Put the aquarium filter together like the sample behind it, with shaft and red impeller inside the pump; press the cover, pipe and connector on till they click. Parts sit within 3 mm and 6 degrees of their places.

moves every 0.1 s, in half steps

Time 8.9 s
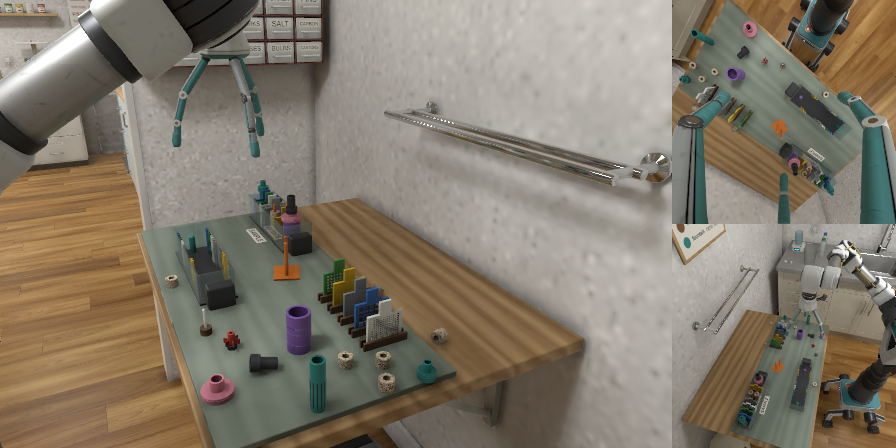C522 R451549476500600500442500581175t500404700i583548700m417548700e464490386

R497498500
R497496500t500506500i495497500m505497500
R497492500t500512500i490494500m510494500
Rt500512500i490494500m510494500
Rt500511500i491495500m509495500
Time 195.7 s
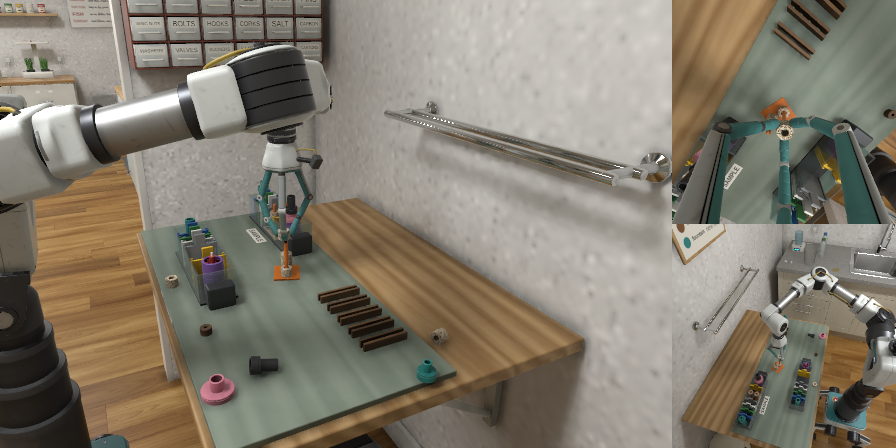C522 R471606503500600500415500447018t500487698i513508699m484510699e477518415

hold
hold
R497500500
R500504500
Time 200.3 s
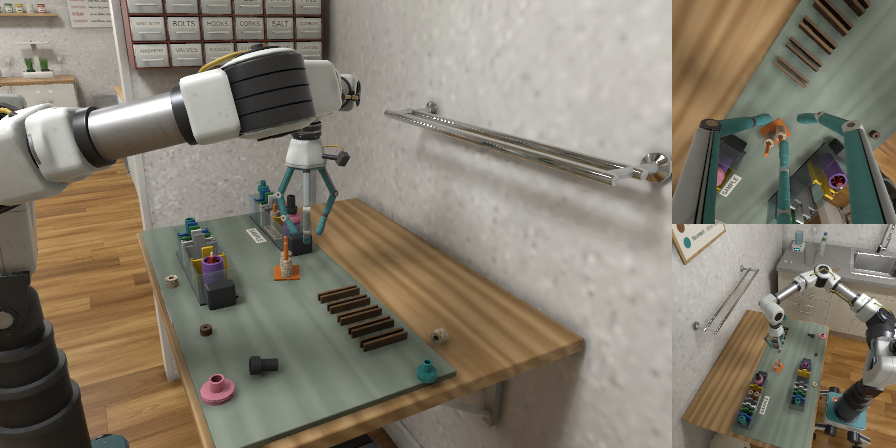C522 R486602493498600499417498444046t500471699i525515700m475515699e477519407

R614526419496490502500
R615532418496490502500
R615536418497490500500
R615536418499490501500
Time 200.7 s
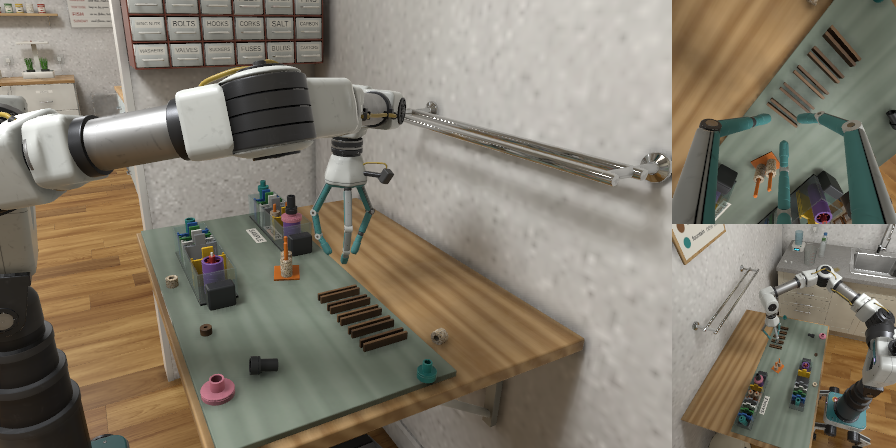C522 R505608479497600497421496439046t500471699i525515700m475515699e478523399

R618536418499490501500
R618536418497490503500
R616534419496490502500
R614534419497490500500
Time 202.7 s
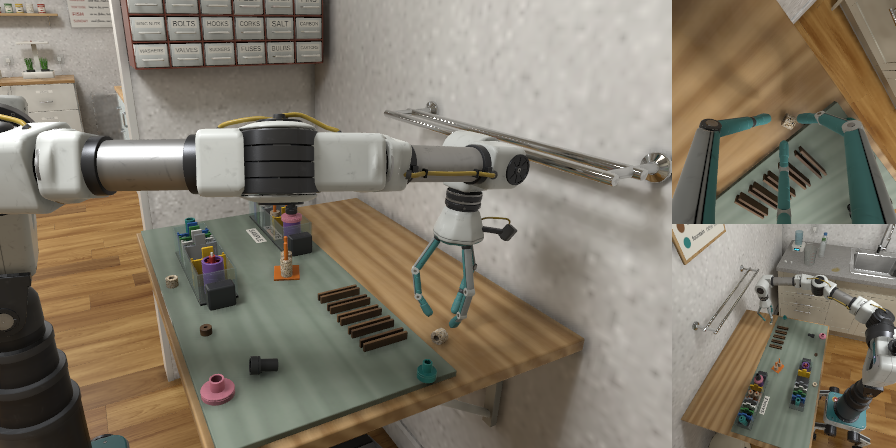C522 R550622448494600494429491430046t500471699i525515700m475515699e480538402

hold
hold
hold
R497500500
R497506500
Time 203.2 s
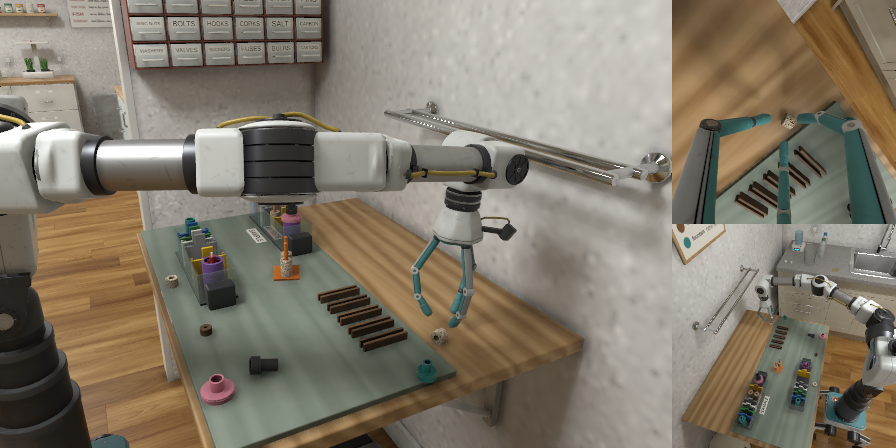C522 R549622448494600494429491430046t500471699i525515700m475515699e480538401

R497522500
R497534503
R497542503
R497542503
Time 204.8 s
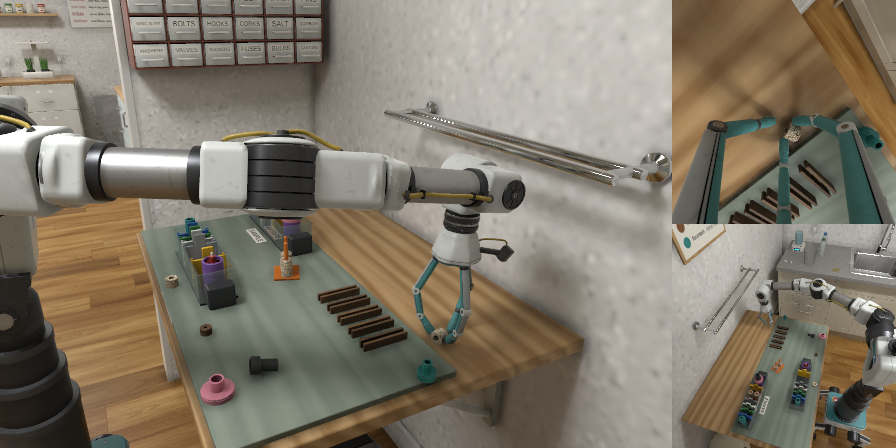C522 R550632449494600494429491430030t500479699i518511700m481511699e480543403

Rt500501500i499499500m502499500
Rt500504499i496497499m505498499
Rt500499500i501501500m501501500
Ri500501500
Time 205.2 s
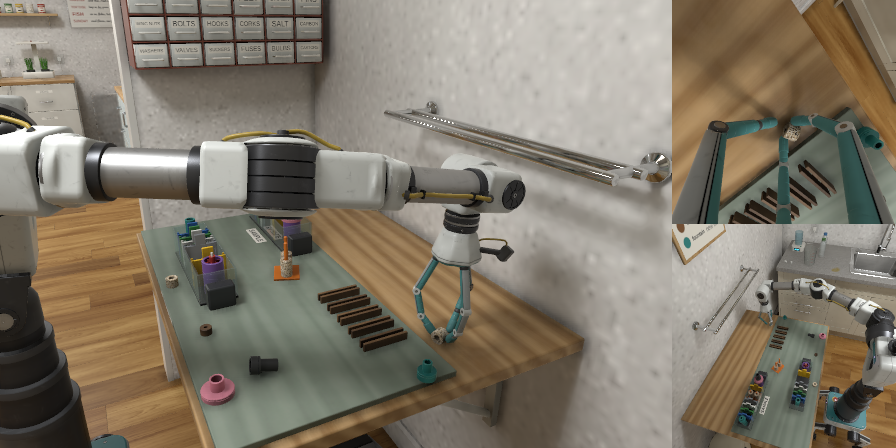C522 R550632449494600494429491430025t500482699i517509699m482509699e480543403

Rt500498501
hold
Ri499501500
hold
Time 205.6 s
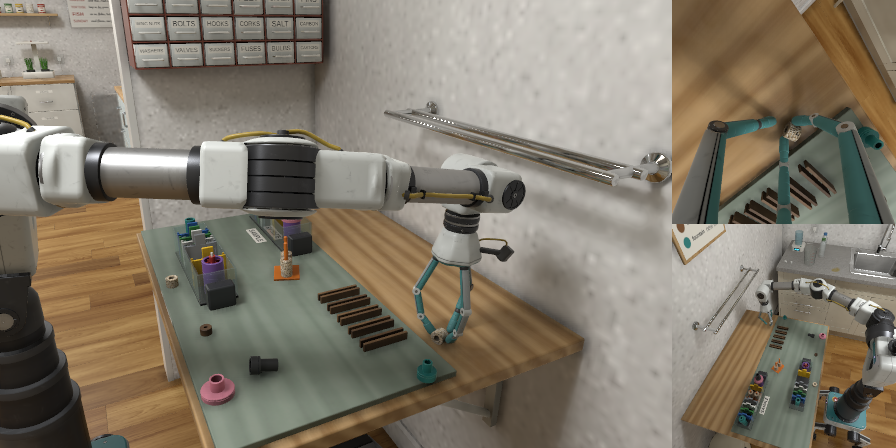C522 R550632448494600494429491430028t500480700i518510700m482510699e480543403

hold
hold
Rt500501500
Rt500504499i496497499m504498499
Rt500508498i490494497m509495497
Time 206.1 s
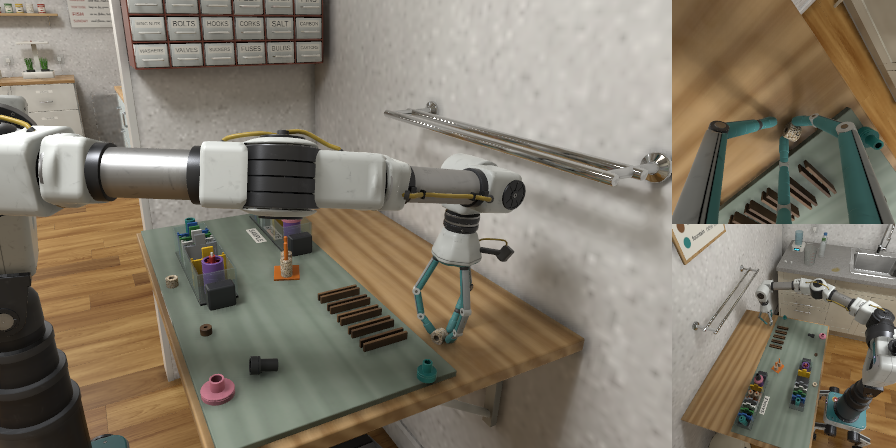C522 R550632448494600494429491430025t500482699i517510699m483510699e480543403

R494494500t500508497i489493496m511494496
R494490500t500497501i499501500m501501500
R496474499t500494502m501503501
R497456500i500504501
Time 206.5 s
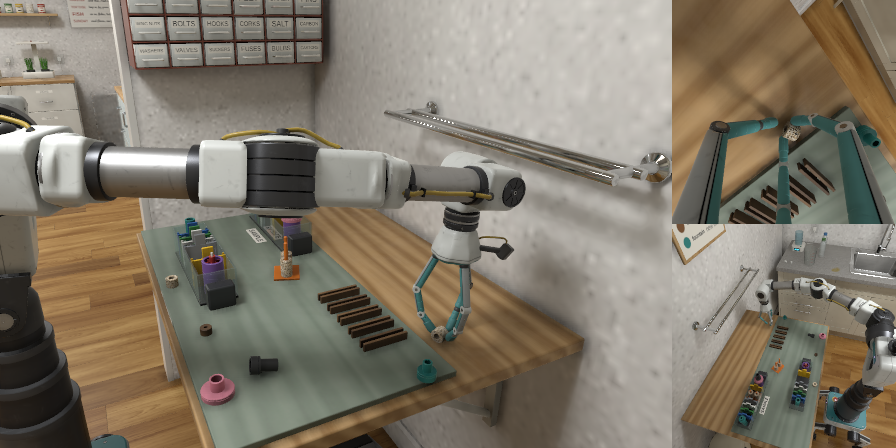C522 R550630448494600494429491430026t500482699i517509700m482510700e480543403

R490438502503498500500i499502500e498470493
R482428502507494501500m502500500
R466438502514488502500i498501500
R452456502523482505500m503500500
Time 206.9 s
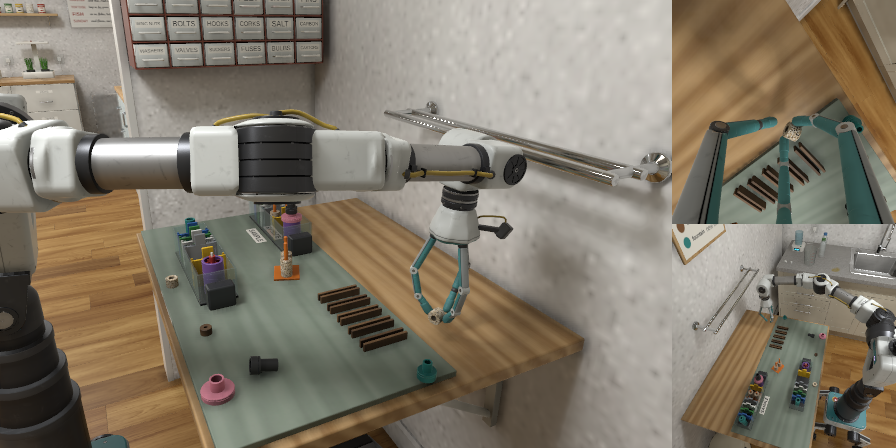C522 R547620449493600499432494427027t500481699i518511700m483510700e480537398

R439478504531478504500i497500500m503499500
R431488505537474504500i497499499
R425492505540472504500i497498499m503499499
R422494505541472502500i497498499
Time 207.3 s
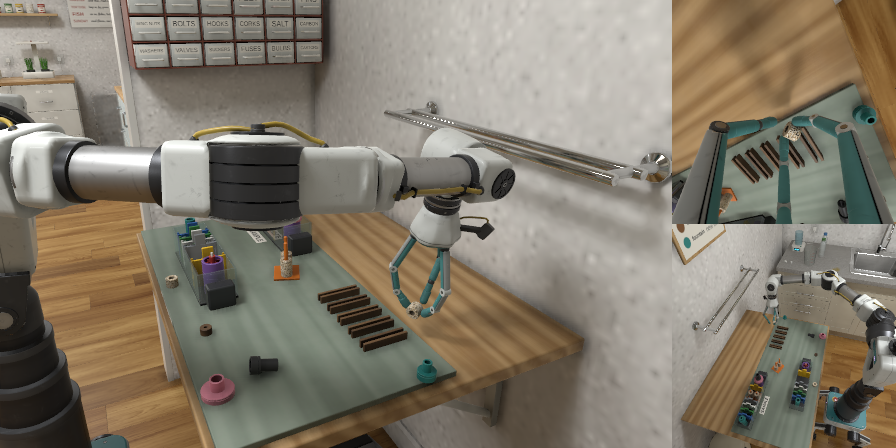C522 R536619451490598517444509418026t500481699i517510700m483510700e477537381

R422496505541472499500i497498499
R421498507541472499500i496499499m503499499
R421496507542472498500
R421498507542474495500
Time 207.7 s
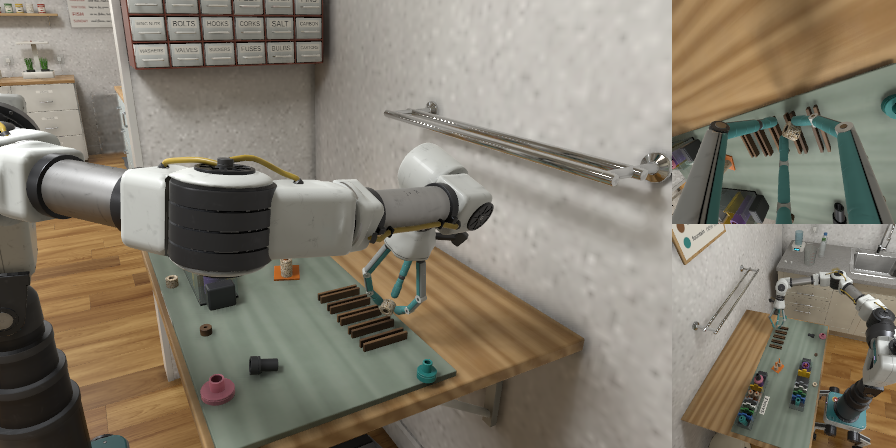C522 R523618453487592537457529414026t500481699i517510700m483509700e470542365

R422498505544474494500i495499499m503499499
R421498507544474494500
R421500507542476492500m504499498
R423502508543476491500i495499498m504500498
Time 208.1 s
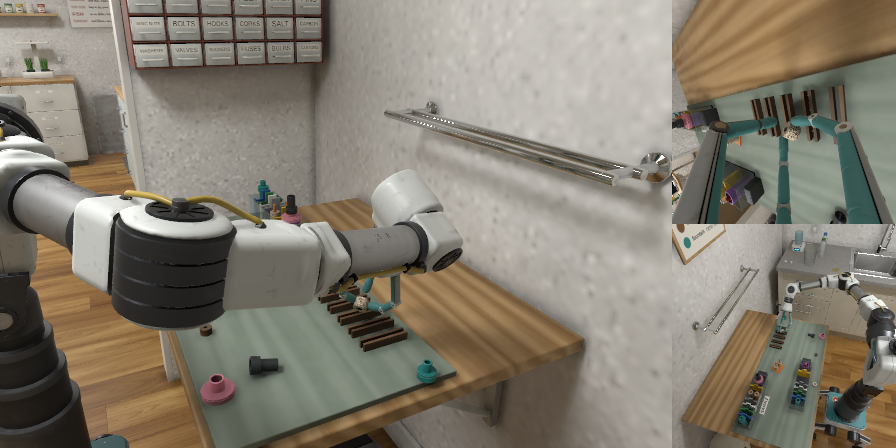C522 R511618455484581556471550419025t500481699i517509700m483509699e462547351

R423502508543478488500
R423500508543478488500
R423502508545480487500m505500499
R423502508545482487500
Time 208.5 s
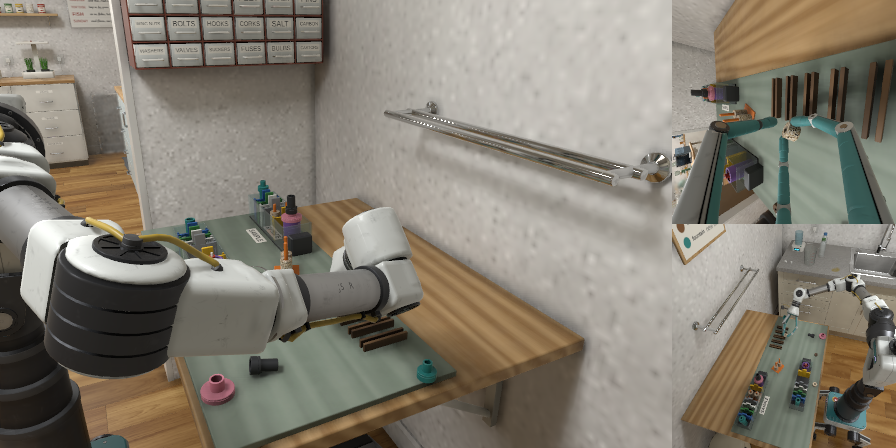C522 R498618458482567572485570431025t500481700i516509699m483510699e453552341

R423504508545482484500
R424502509545484484500m506499499
R424502509543486482500i495500499
R427502509542488481500
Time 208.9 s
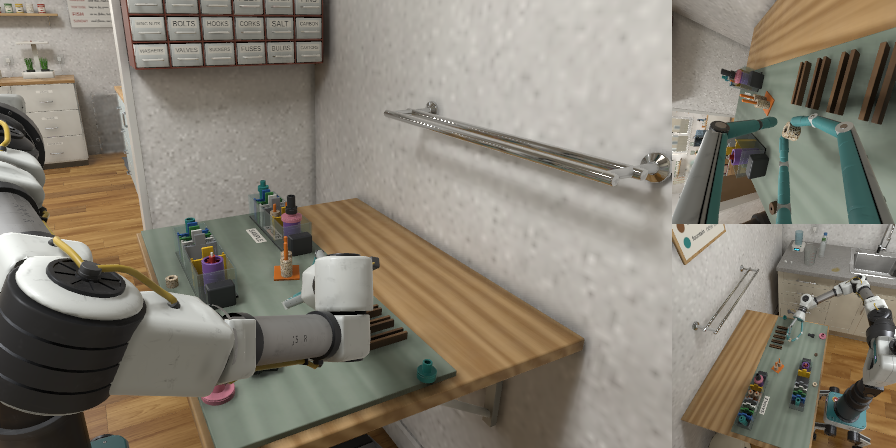C522 R486617460480549585497586449025t500481700i516509699m483510699e445554334

R435504509537490483500m506499499
R445508507530492484500
R461518505524494489500i495499499
R473528503515496492500e500506500
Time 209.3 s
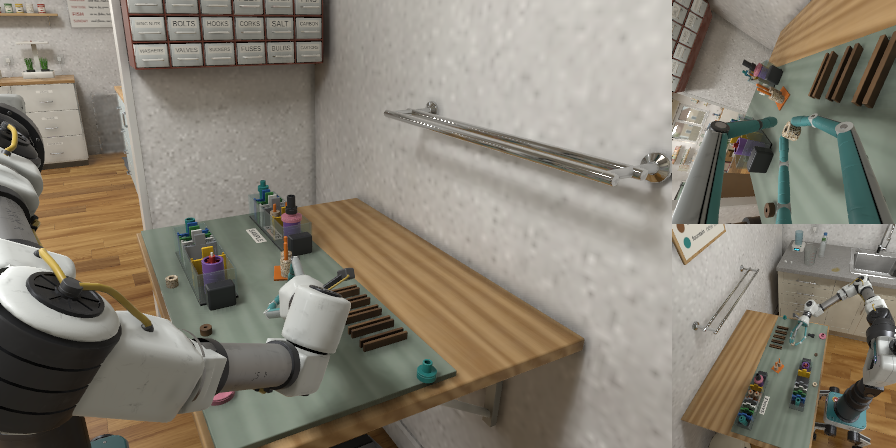C522 R478618461479536591506593464025t500481700i517509699m483510700e441555331

R485528502m506499499e504508504
R492520503
hold
Ri494499499m506499499
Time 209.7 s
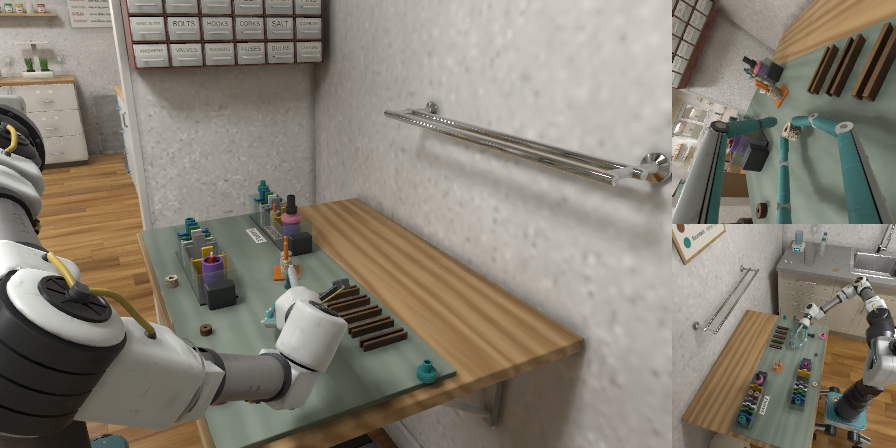C522 R477622462479534592508594467025t500481700i517510699m483509700e442556331

hold
hold
R499500501m507499498
R499504501
R499512501
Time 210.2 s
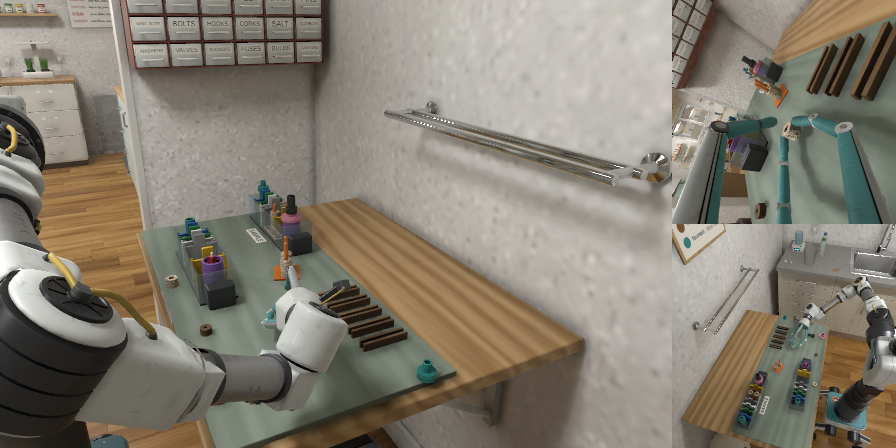C522 R477622462479534592508594466025t500481700i517510700m484509700e442556331

R497520500
R497522500i493499499
R497520497
R499512499i493498498
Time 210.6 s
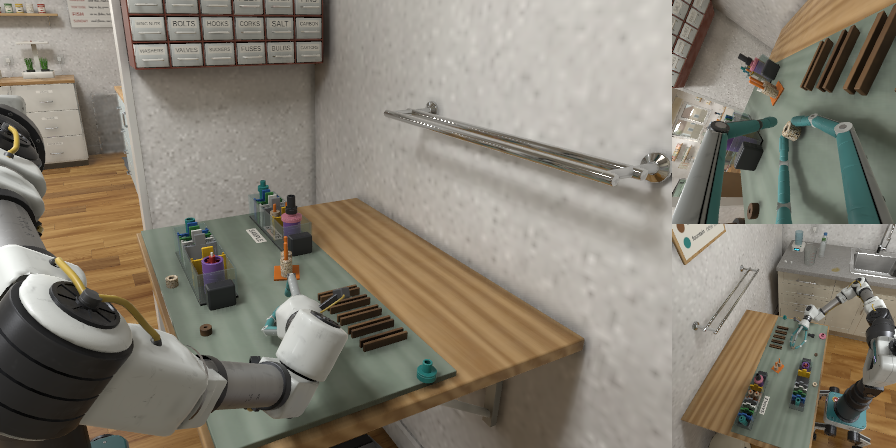C522 R477626461479534592508594467025t500481700i517510700m484509700e442558332

R500506497
R499502499
Ri493499498
Rm507500498
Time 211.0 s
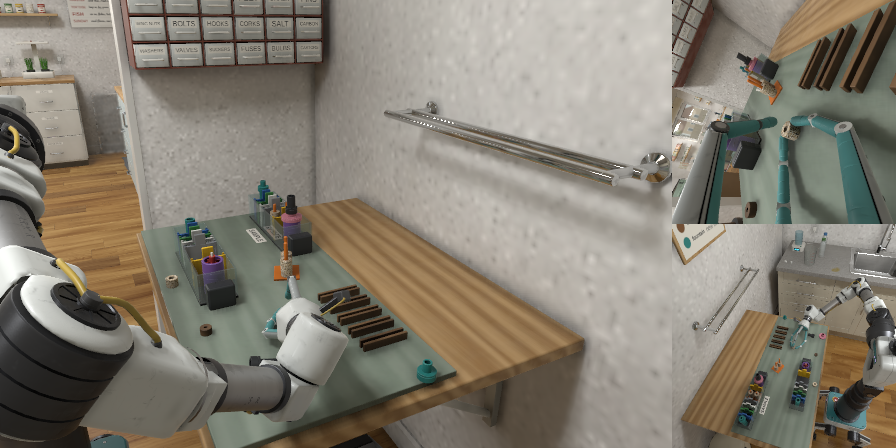C522 R477627461479534592508594467024t500481699i517509700m484509700e442558332

hold
hold
Ri493500498
Rt500497500i495501498m504502498
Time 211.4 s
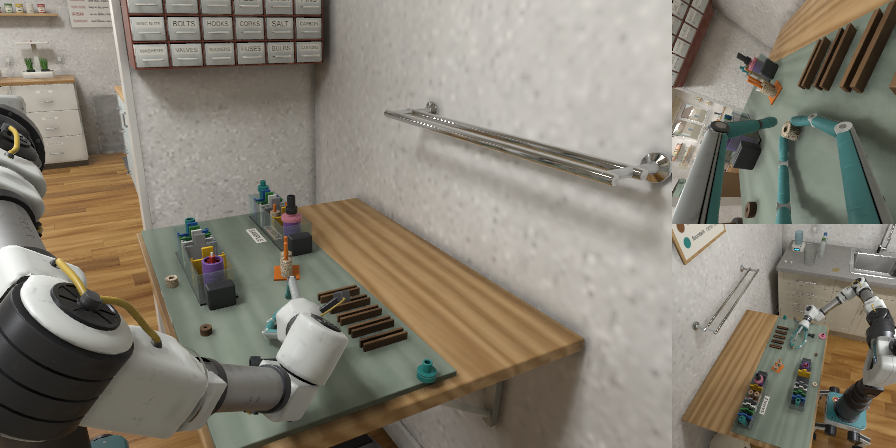C522 R477627461479534592508594467024t500481700i517509700m484509699e442558332

R497496500t500492500i501505498m499505498
R497494500t500491500i503506498m496507498
R497492500i505506499m495506499
R499490501i505504500m494504500
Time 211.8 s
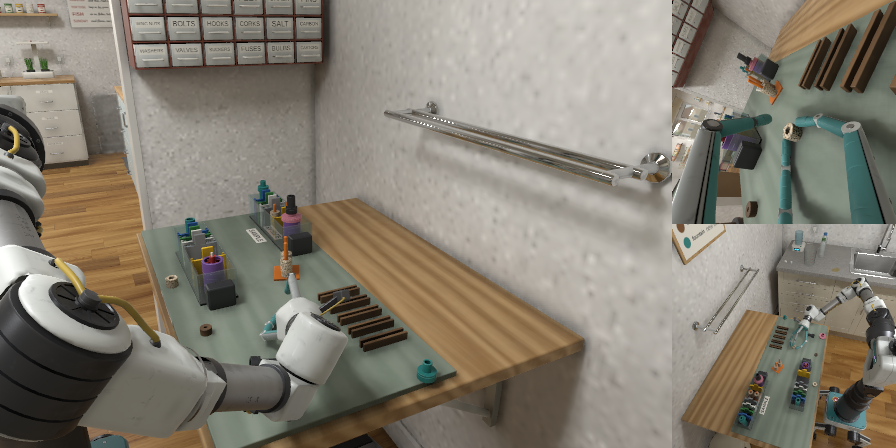C522 R477626461479534592508594466040t500472700i520515698m479516697e442558332

Ri505500502m496500502
Rm497498502
hold
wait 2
R497496497
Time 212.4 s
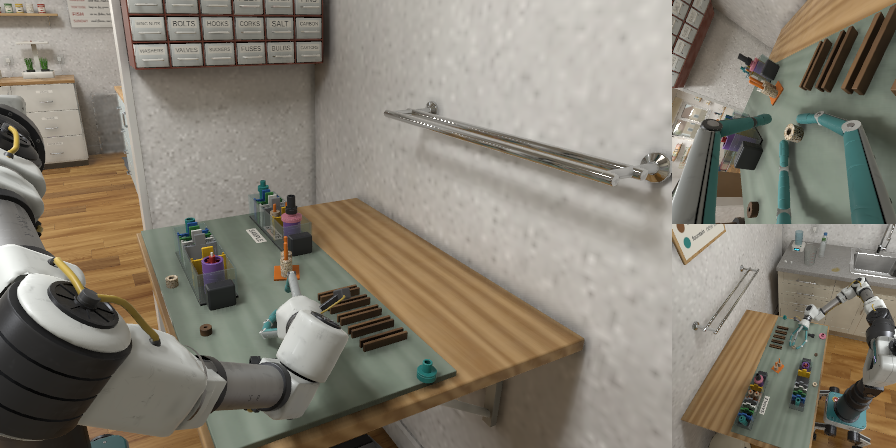C522 R477626461479534592508594466044t500472700i524515700m475514699e442558332

R498494493
R502490480
R504486469499500501500t500502500i498499500m502499500
R507482466493500502500t500505499i494496499m505497499
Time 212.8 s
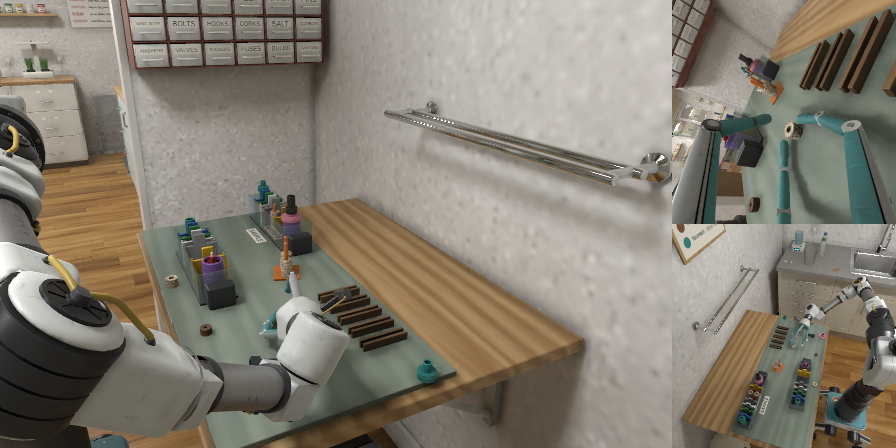C522 R477625458479535592508594466043t500472700i524514700m476514699e441556331

R504480471485502502500t500502500i499499500m501499500
R501480484475504504500
R496484499466506504500
R496484507459508506500t500499500
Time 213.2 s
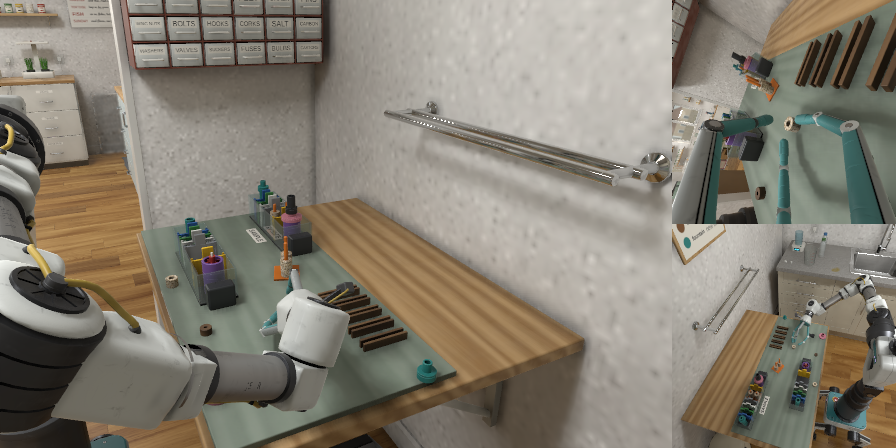C522 R478623455480544587505589456039t500474700i523513700m477513699e439553329

R495486514455510505500
R494484516452512505500
R495486517452512505500
R497488516451514504500
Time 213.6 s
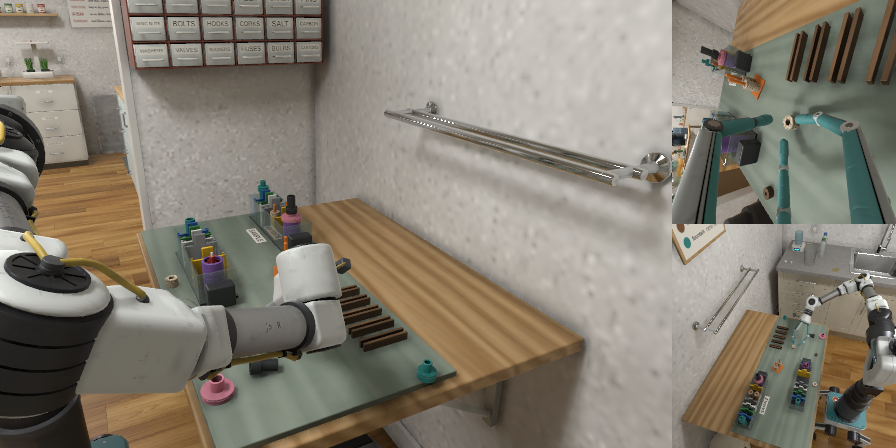C522 R477622456483564575499576435040t500474699i523513700m477513699e442551330

R497488516451514504500
R497488516451516504500
R497488516450518501500
R495488517450518501500e562482559
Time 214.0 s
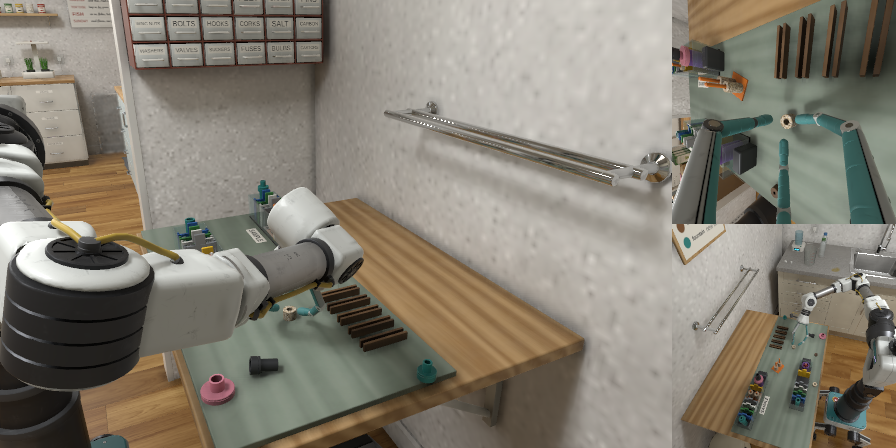C522 R477622457487582556492555417040t500474699i523513700m477513699e449550337

R495488517452520499500
R495488517453520498500
R494490519452520497500
R494490519453520495500
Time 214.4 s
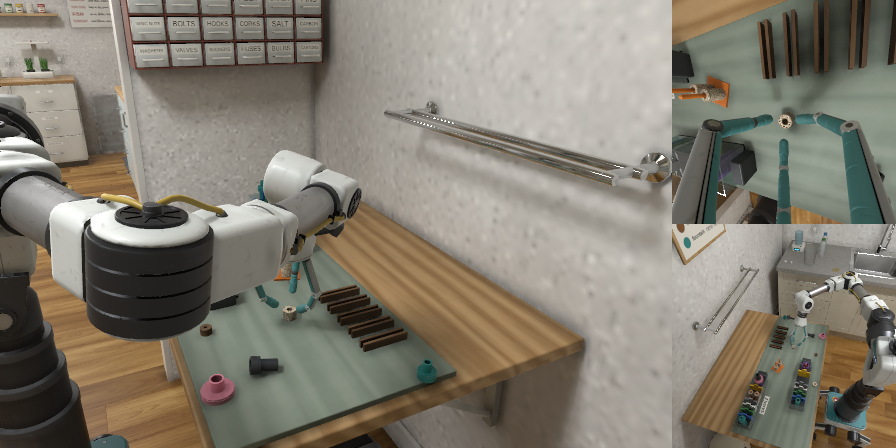C522 R477621458492594534483532407040t500474699i523513700m477513699e460546348

R494492519454520494500
R495492517457518494500
R495492514463516493500
R496492513470514494500
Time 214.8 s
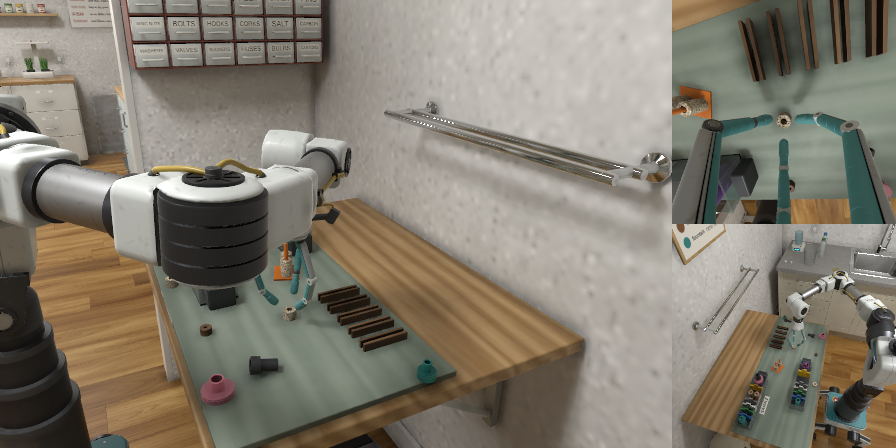C522 R477621460497599511473510404040t500474699i523513700m477513699e470543364

R496494510477510495500
R495496506484506497500
hold
hold
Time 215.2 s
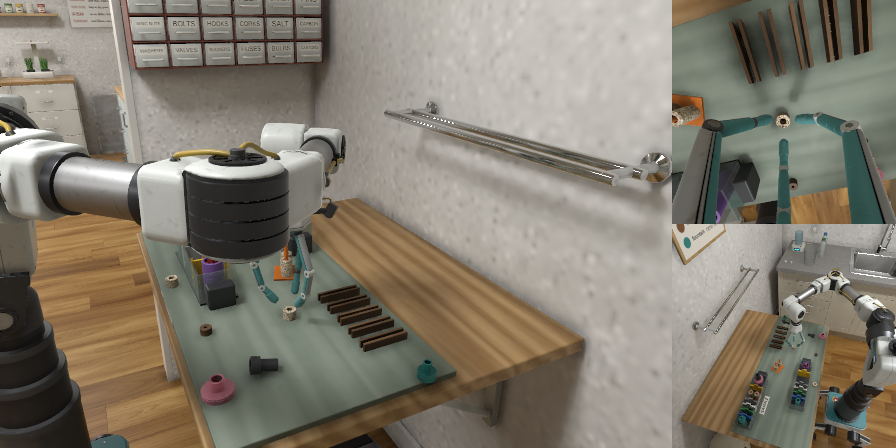C522 R477620460500600500469500405040t500474699i523513700m477513699e474541371

hold
hold
R497502503
R497506503
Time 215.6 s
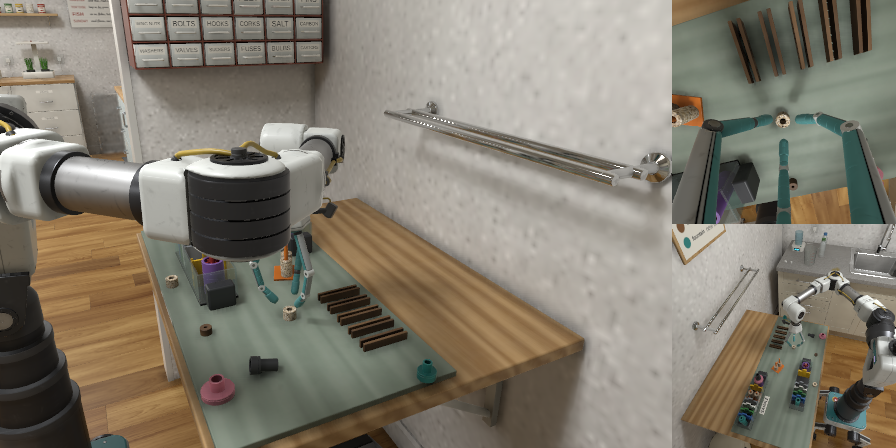C522 R477621460500600500469500405040t500474699i523513700m477513699e474541372

R496520502
R496532502
R496540502
R497538500t500503500i497498500m502499500
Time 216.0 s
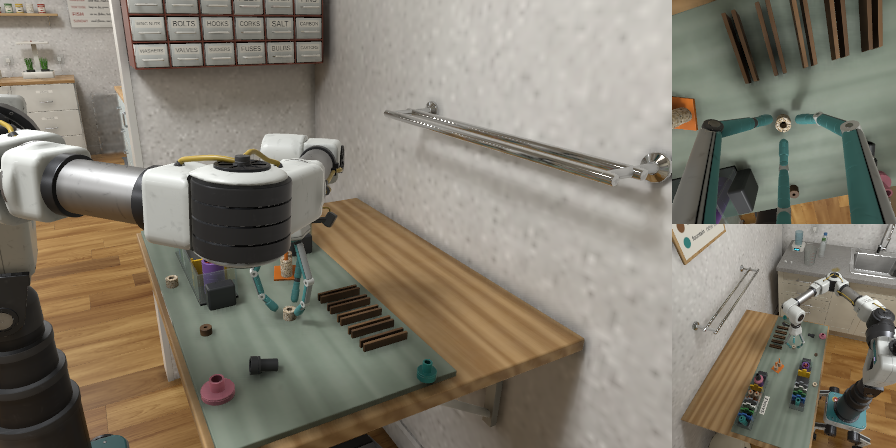C522 R476626460500600500469500405040t500474699i523513700m477513699e474543372

R497530500t500505500i496497500m504498500
R497518500i496497500m504498500
Rt500505500i496497500m504498500
Rt500505500i495498500m504498500
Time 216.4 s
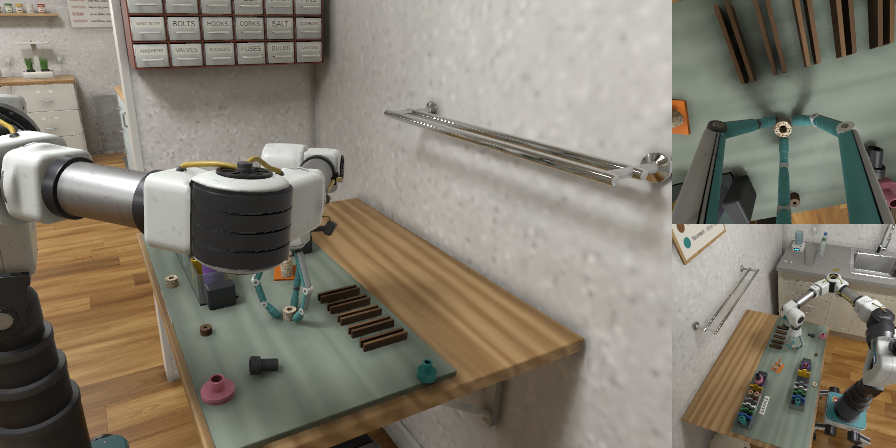C522 R476629460500600500469500405028t500480699i518510700m482510699e474545372

Rt500505500i495498500m504498500
Rt500505500i495498500m504498500
Rt500505500i495497500m504498500
Rt500504499i494496498m506497498
Rt500509497i488492495m513492495
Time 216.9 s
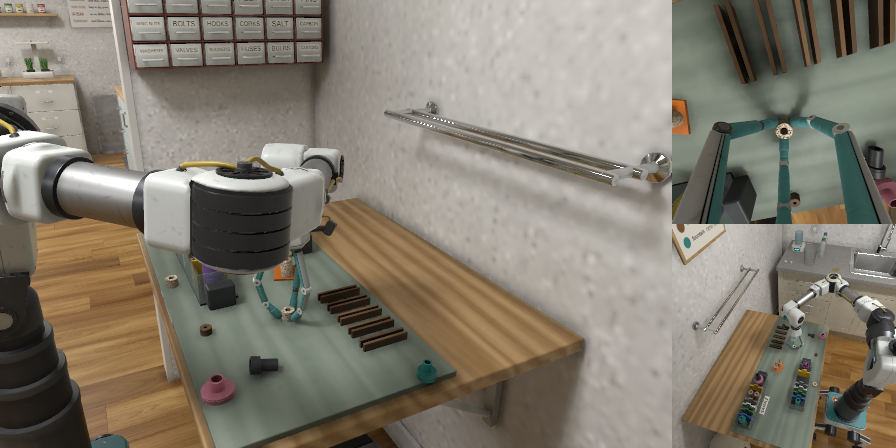C522 R476629460500600500469500405021t500484700i514509700m484509700e474545372

Rt500513495i482489492m518489493
Rt500513495i483491493
hold
R499494501m518490493
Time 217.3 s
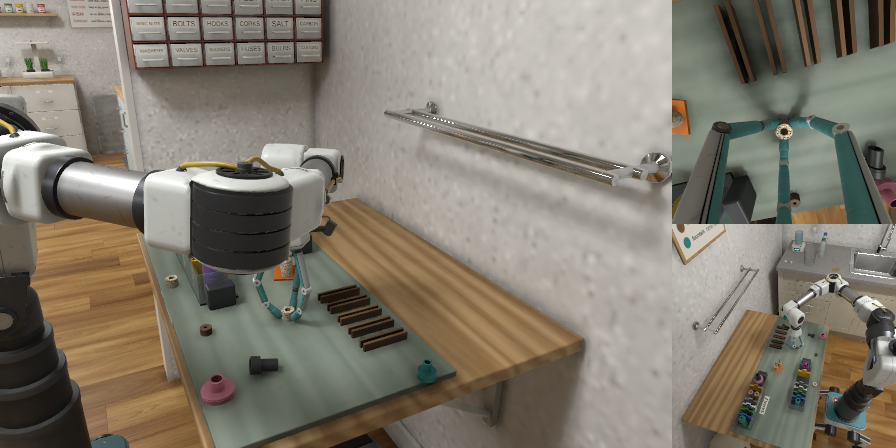C522 R476629460500600500469500405019t500485699i513508699m485509699e474545372

R499486501t500511496
R497468503
R496446510
R493424531e508466524
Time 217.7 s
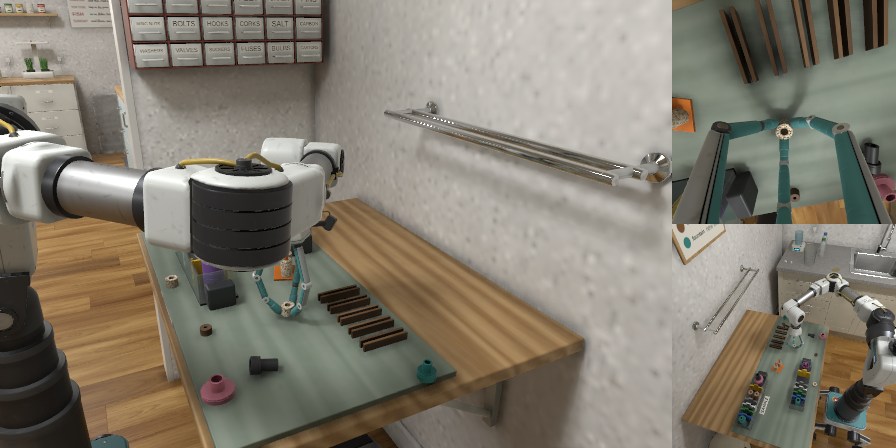C522 R476626461500600500469500405019t500485699i513508699m485509699e474544372

R492410560
R485416594
R482432618
R480446635
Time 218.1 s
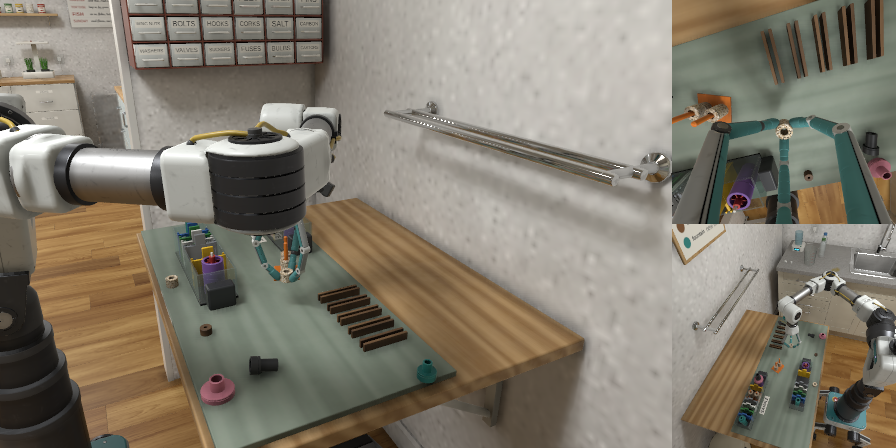C522 R475613473500600500469500405019t500485699i513508699m485509699e478538385

R480452641i483492493m518489493
R478454640e511474634
R480456635
R482462621
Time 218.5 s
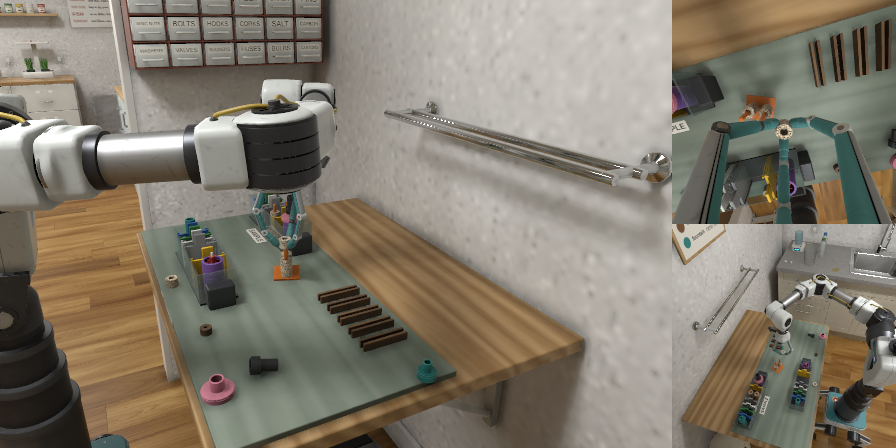C522 R472605496499600500469499405019t500485699i513508699m484509699e480534408

R485474603
R487492574
R491512549
R494520524
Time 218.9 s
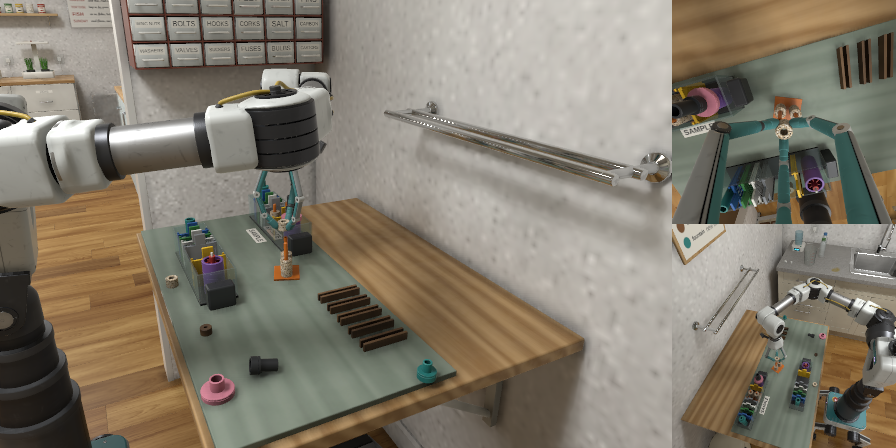C522 R470603510500600500469499405019t500485699i513508699m484509699e479533422

R496516510
R497508503
hold
hold
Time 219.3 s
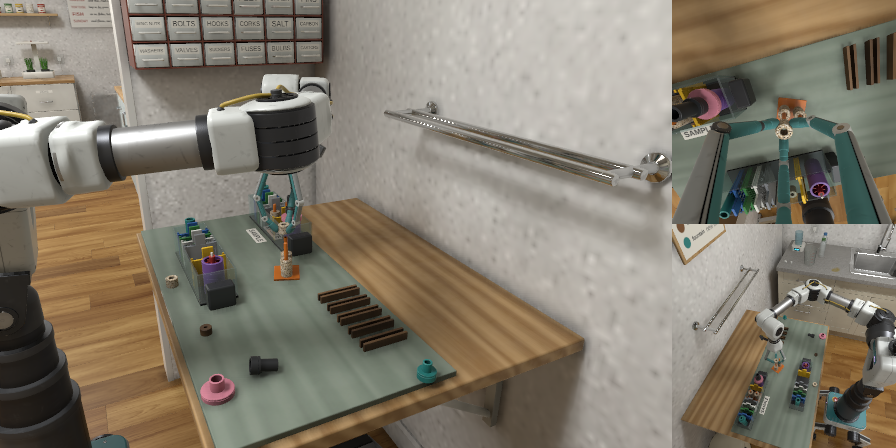C522 R470606511500600500469500405019t500485699i513508699m484509699e479534423

hold
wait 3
R499500501
R499504501
R501510501
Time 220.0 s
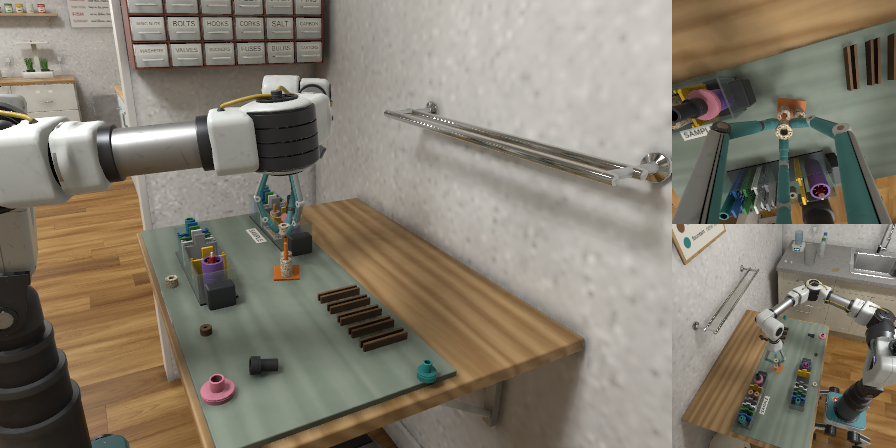C522 R470606511500600500469500405019t500485699i513508699m484509699e479534423

R501516501
R501524501
R499530501
R497538500
